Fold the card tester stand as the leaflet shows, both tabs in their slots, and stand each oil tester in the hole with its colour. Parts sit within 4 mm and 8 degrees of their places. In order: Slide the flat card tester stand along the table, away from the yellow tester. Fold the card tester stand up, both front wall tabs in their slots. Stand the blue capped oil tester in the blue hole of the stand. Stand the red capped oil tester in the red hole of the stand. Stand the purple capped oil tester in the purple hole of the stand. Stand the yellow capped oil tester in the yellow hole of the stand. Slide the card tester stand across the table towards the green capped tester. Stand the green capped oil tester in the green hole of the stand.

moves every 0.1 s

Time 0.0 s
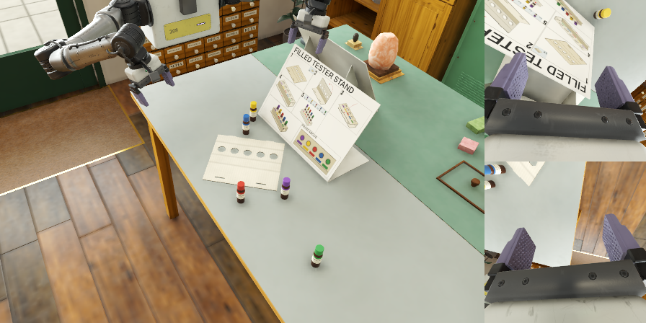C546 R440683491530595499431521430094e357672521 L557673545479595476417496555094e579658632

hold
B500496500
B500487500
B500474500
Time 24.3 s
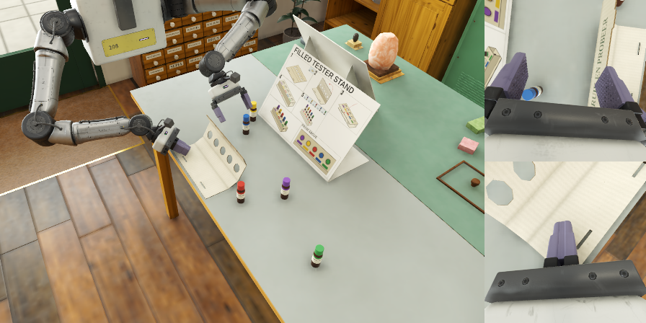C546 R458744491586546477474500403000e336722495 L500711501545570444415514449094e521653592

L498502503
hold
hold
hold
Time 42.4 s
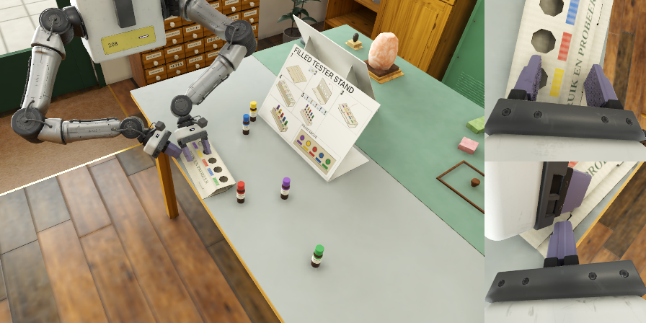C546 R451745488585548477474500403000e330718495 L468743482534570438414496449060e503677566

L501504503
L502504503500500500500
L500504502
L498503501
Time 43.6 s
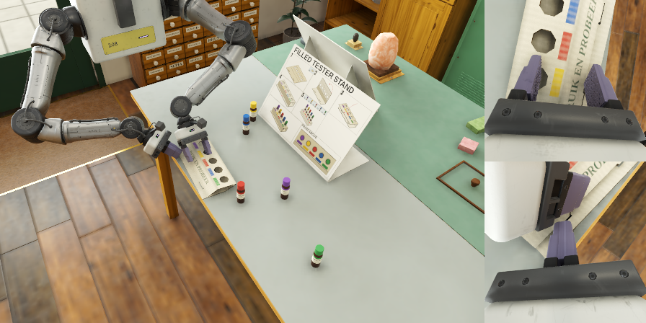C546 R451745488585548477474500403000e330718495 L468743482536570439414500449060e503677565

R497500498 L495507499502500498500
R493494496 L494509498501500498500
R485490496 L494511499501500499500
R476488497 L496513500502500499500
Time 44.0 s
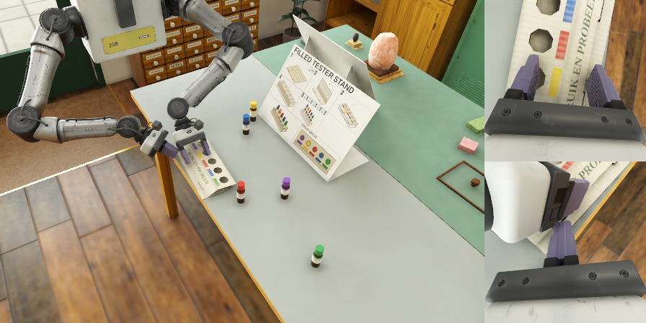C546 R447742486584549477474500404000e327716494 L467744481539570440414503449065e500678563

R467482497 L500512502
R460481497 L500511502501500500514
R453477497 L500510502500500501500
R450473497 L499508502
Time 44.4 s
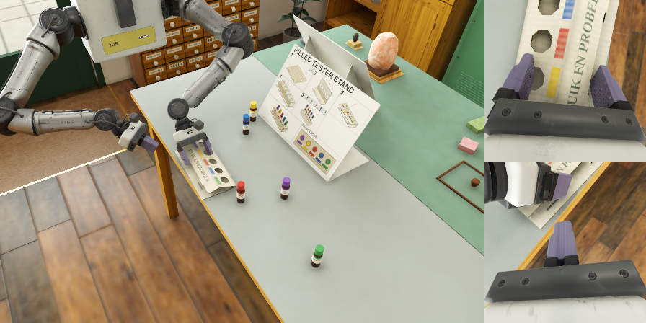C546 R429733485584548477473500404000e311707494 L468745482539570440415503448079e500678563

R448471497 L498503502500501502500
R450472497 L498496501500501502500
R457476497 L498490501499500503500e503491502
R467480497 L500488501
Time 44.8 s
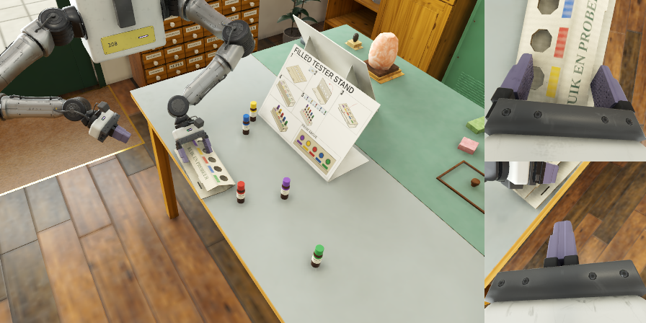C546 R409721483584549477473500404000e291693498 L467742482537571439414500449080e501676564

R482488498 L501492501
hold
hold
R500501500
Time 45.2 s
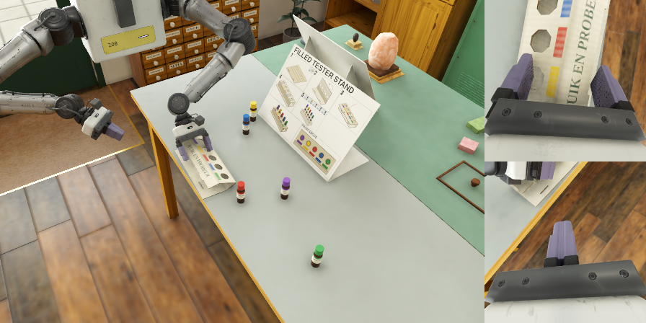C546 R407719483584548477474500404000e287689500 L467740482536571439414500449080e502675565

hold
R502501500e500507499 L500500500499500500503
R511503500e510511494 L500495500
R521506501500501500500e518514490 L501488500500500500506
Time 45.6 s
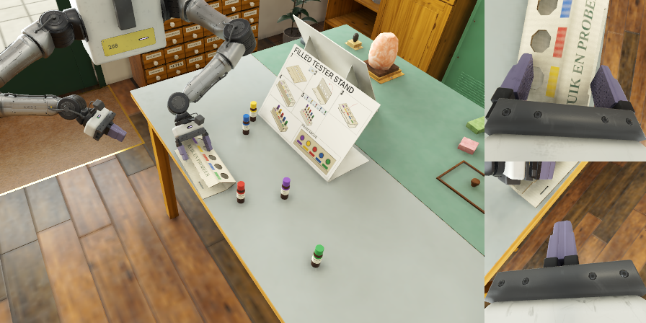C546 R409720483584549477473500404000e288692499 L467739482536571439414500449080e503675565

R530508501e529515487 L501481499
R535511500500502500500 L500479499500501500510
R537511500500502500500 L500474500
R538511501500502500500 L500470500
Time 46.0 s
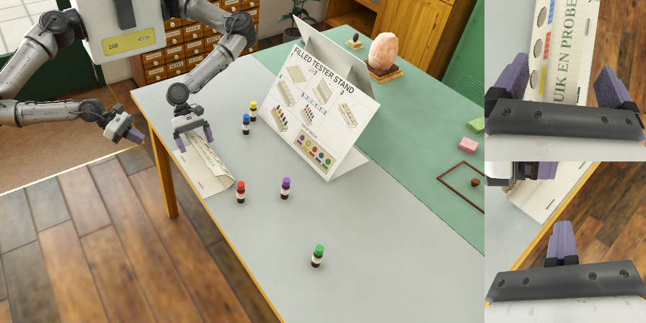C546 R424724483584549475471500404000e302699493 L467729482536571439414500449090e504669566

R538512501500502500500 L500467500e502479504
R536511500500502500500 L500466500500499500504e501477504
R531509500 L501470500e501481504
R523506500500501500500 L500478500500500500500e501486504
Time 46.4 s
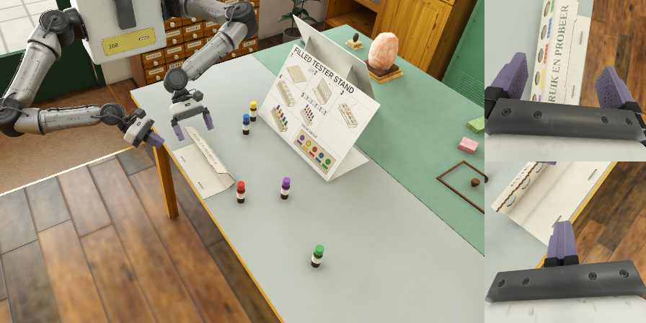C546 R439729483583549473469500405000e318706490 L468715482536571439414500449094e504661568

R511503501 L499488500
hold
R499500500
hold
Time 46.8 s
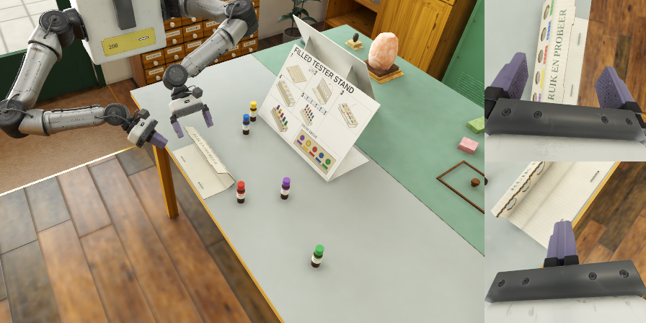C546 R441729483583549473469500405000e321707490 L467713482536571439414500449094e504659568

L502501501
L507503504
L513506508
L519509512
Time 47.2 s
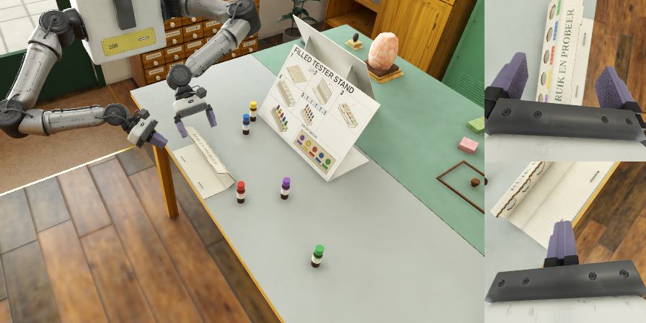C546 R441729483583549473469500405000e321707490 L471715484536571439414500449094e506660570

L522510513500501500500
L523510513
L520511511
L510513506e506506506
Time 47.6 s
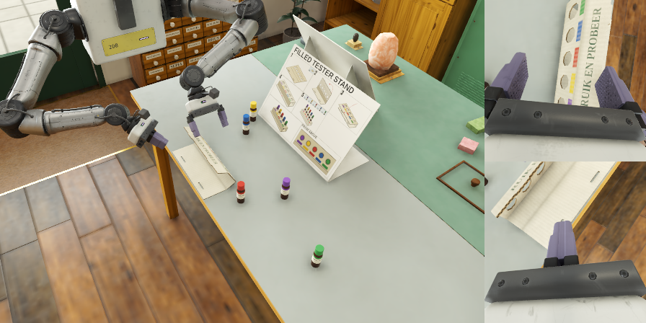C546 R441729483583549473469500405000e321707490 L480720490536571439414500450094e513662577

L500515501499500501500e500505499
L494514496497500505500e499510497
L492515495496500508500
L491515495494500510500
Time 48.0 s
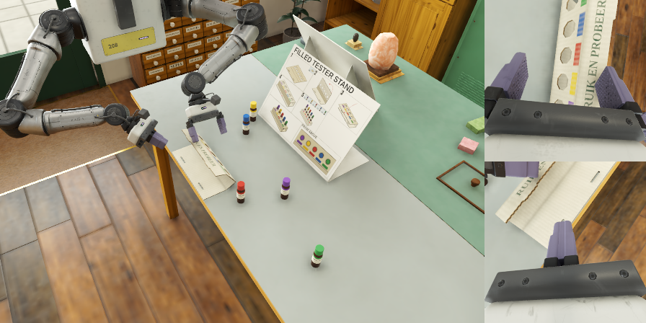C546 R441729483583549473469500405000e321707490 L477726488530570435414490450094e514667577

L490517495494500511500
L490517495494500510500
L490517494495500509500
L491517495495500508500
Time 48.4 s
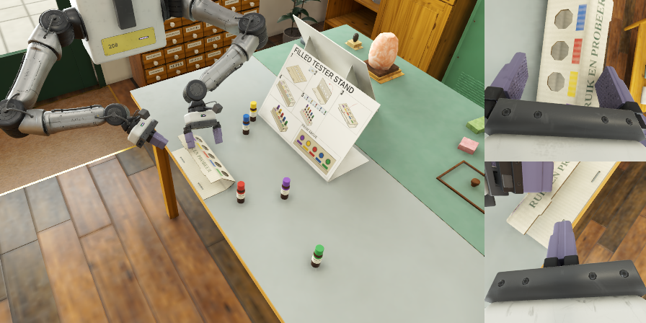C546 R441729483583549473469500405000e321707490 L473733486520568430417474451094e514676578

L492517496496500506500
L494515497497500504500e499512500
L496512497498501503500
L497509498
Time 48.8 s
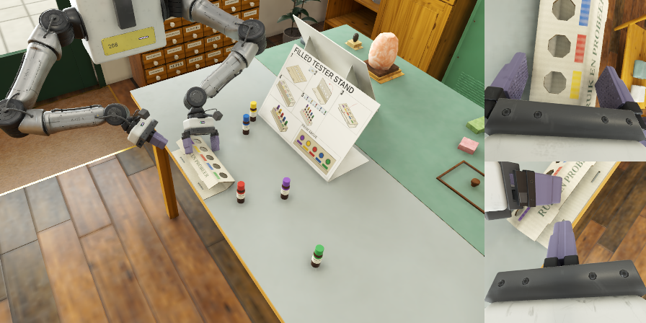C546 R441729483583549473469500405000e321707490 L471739484515566427419466453094e514682578

L498506499
L499504500
hold
hold
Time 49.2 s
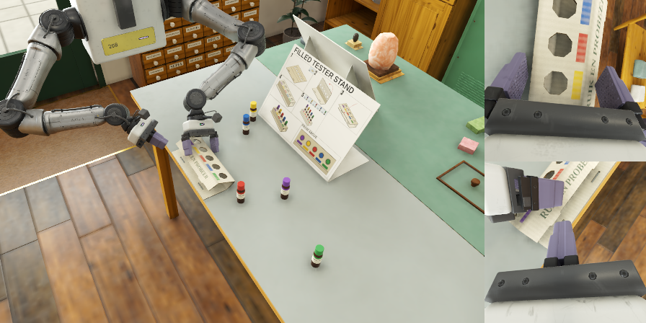C546 R441729483583549473469500405000e321707490 L470740484515566427418466453094e513684577

L500500500500500500490
L500501500
L501501500500500500480
L501502500
hold
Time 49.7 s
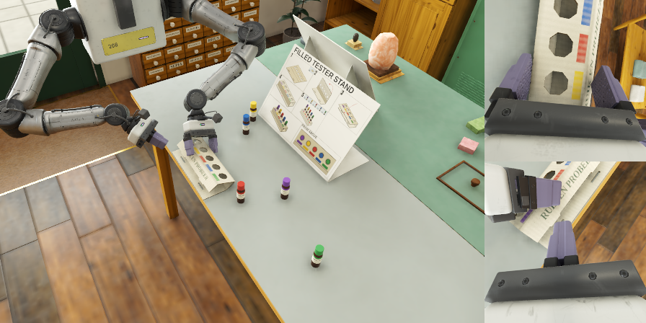C546 R441729483583549473469500405000e321707490 L471740484515566426419466453082e514684578

hold
L499501500500500500490
hold
hold
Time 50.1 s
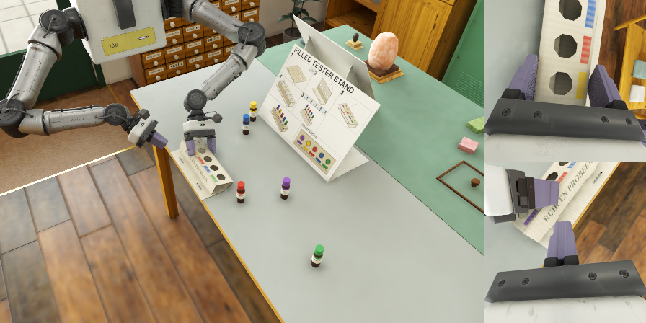C546 R441729483583549473469500405000e321707490 L471741484515566426419466453069e513684578

hold
hold
hold
L500500500501500500507
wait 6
R504506501 L503500502
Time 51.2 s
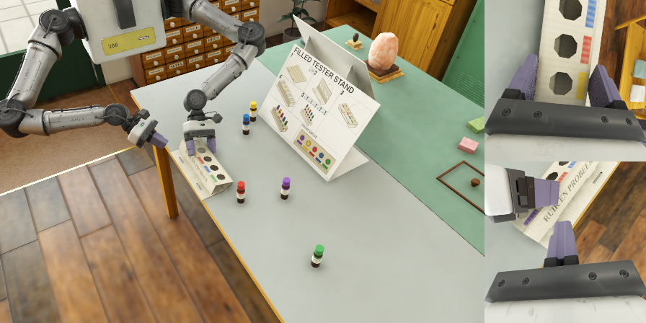C546 R441729483583549473469500405000e321707490 L471741484515567427419466453069e513684577

R508512503500499500500 L507499505
R511518505500498500500 L512498507
R513520506500497500500 L513499508
R513521505 L511500507e507497509
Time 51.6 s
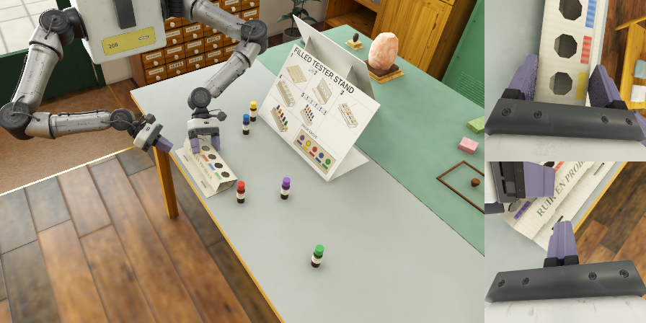C546 R445736485584549475471500404000e325711491 L475740487515567427419466453069e516684581

R512520505500498500500 L508501505e505496506
R512516506 L505500502
R511512506
R507509505
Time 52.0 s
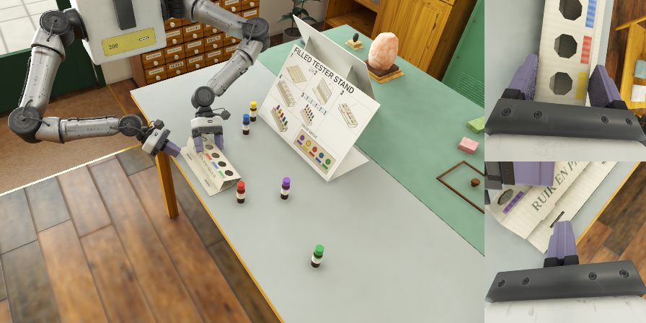C546 R450743487584549477473500404000e330716493 L477740488515567427419466453069e518682583

R503508502
R501506500 L499501500
R500505500 L497501499
R500507500500500500500 L496500497
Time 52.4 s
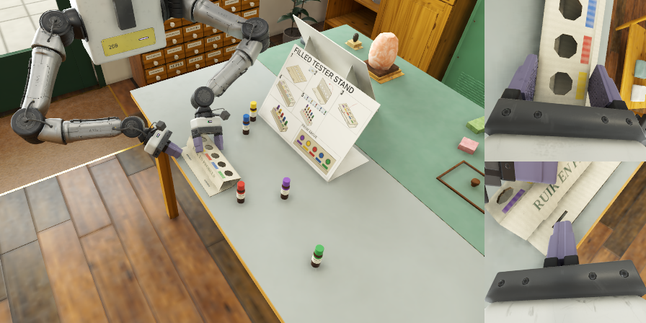C546 R451745488584548476473500404000e331717493 L476740488515567427419466453069e517683582

R500508500 L494499496
L493497497
L492496497
L491494496
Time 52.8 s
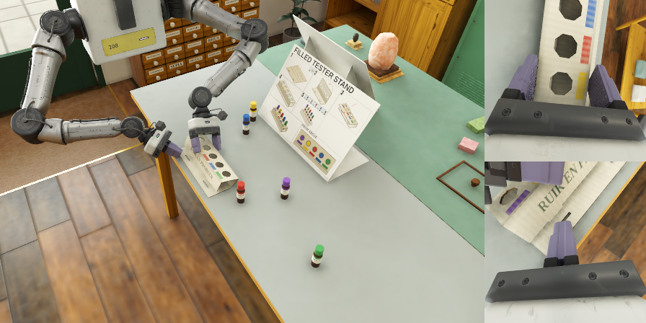C546 R451745488585547476473500404000e330718493 L475739486515567427418467453069e516682580

L490494496
L490494495500500500500
L489495495501499498500
L489497495503499494500e488491484
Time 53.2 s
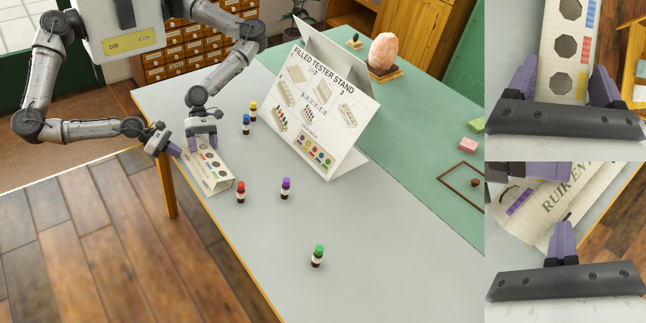C546 R451745488585547476473500404000e330718493 L472737485517567428418469452070e514681578

L489500495506499490500e485488481
L489502496507500488500e482490479
Re503505502 L490503496507499488500e481491479
L491503497506499491500
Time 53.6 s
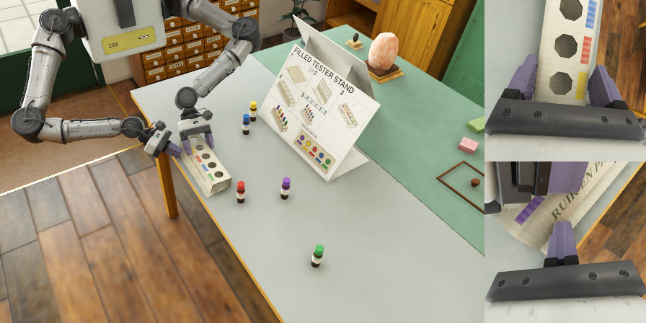C546 R451745488585547477473500404000e330717494 L469736483527570434414487451070e507676570

L493503498504499494500
L494502499
L495502499500499500500
hold
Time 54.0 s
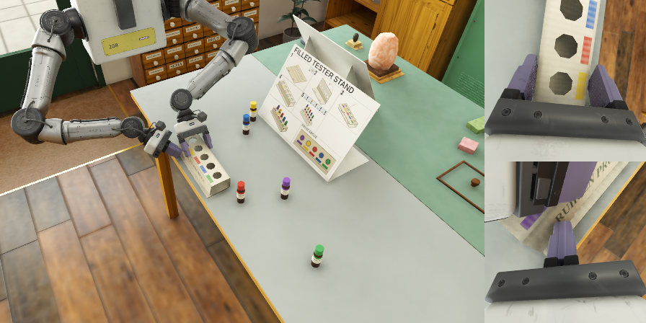C546 R451745488585547477473500404000e330718494 L468737482534570438413497450070e505675567

hold
L495505499500500500507
L495509499500500500508
L495512499501499500500
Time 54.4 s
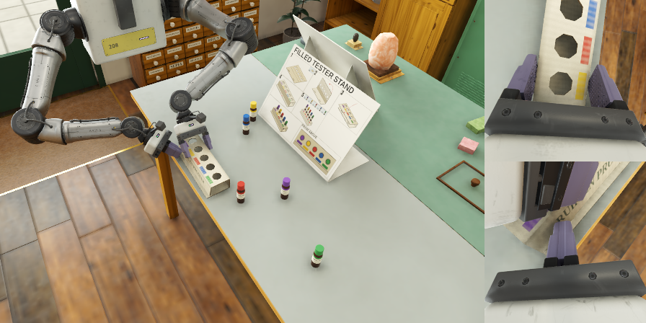C546 R451745488585547477473500404000e330718494 L468738482534570438413498450070e504675566

L495515499501499499500
L495515500500500500500
L497515501500500501490
L497514502499500503490
